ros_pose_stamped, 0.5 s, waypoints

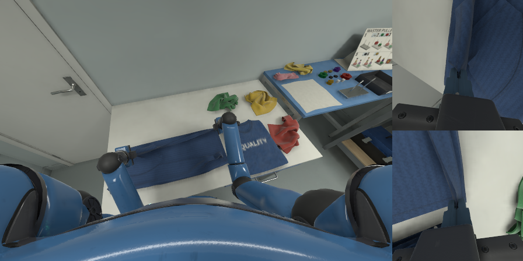R 578 -138 846, 36 10 -93, 90 24 37, 4. L 370 338 926, 51 14 -85, -82 -22 -53, 4. Base. Head 0 57. Camera 100 0 1572, 54 0 -84, 0 -100 0
right_pose: {position: {x: 0.5785, y: -0.1382, z: 0.8458}, orientation: {x: 0.596, y: 0.781, z: 0.152, w: 0.112}}
right_gripper: {position: 0.0044}
left_pose: {position: {x: 0.3696, y: 0.3376, z: 0.9259}, orientation: {x: -0.764, y: 0.584, z: -0.165, w: 0.219}}
left_gripper: {position: 0.0038}
base: {forward: 0.0000, left: 0.0000, turn_left: 0.000}
head: {pan: 0.000, tilt: 0.999}

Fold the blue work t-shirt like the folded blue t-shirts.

right_pose: {position: {x: 0.5735, y: -0.1391, z: 0.8405}, orientation: {x: 0.596, y: 0.775, z: 0.167, w: 0.126}}
right_gripper: {position: 0.0041}
left_pose: {position: {x: 0.3486, y: 0.3312, z: 0.8996}, orientation: {x: -0.781, y: 0.587, z: -0.083, w: 0.194}}
base: {forward: -0.0001, left: 0.0000, turn_left: 0.000}
head: {pan: 0.003, tilt: 1.000}
